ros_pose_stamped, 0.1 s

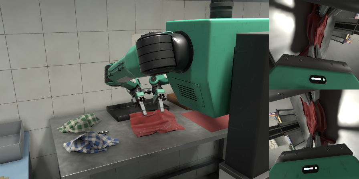R 527 -101 76, -68 25 -69, 68 -15 -72, 7. L 559 0 68, -71 5 -70, -69 15 71, 4. Base. Camera -508 642 567, 85 -46 -27, -48 -87 -3
right_pose: {position: {x: 0.5266, y: -0.1006, z: 0.0762}, orientation: {x: -0.729, y: -0.559, z: 0.210, w: 0.334}}
right_gripper: {position: 0.0074}
left_pose: {position: {x: 0.5591, y: -0.0005, z: 0.0682}, orientation: {x: 0.594, y: -0.706, z: -0.269, w: 0.276}}
left_gripper: {position: 0.0044}
base: {forward: 0.0000, left: 0.0000, turn_left: 0.000}

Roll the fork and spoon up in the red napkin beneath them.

right_pose: {position: {x: 0.5264, y: -0.1006, z: 0.0764}, orientation: {x: -0.727, y: -0.560, z: 0.211, w: 0.337}}
right_gripper: {position: 0.0058}
left_pose: {position: {x: 0.5590, y: -0.0013, z: 0.0685}, orientation: {x: 0.594, y: -0.706, z: -0.270, w: 0.276}}
left_gripper: {position: 0.0364}
